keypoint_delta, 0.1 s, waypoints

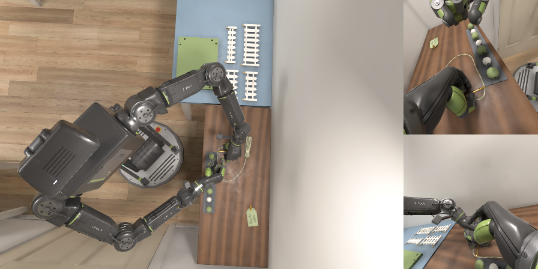R 78 1110 2, 25 37 89, 95 -26 -16, 6, tips 15 32 124, 15 62 125, 6 44 75, -10 40 66, -22 40 59. L 123 1263 44, -28 96 8, -8 -11 99, 4, tips 18 -33 106, 18 -61 108, 6 -44 74, -10 -40 66, -21 -39 60. Base. Camera 1263, 0 99 11, 100 0 0

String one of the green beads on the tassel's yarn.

R500501500496500500504498498t500500500i500501500m500500499r500500500l500500499 L499506500t500500501i500500500m500500500r500500500l499500500 B500500500
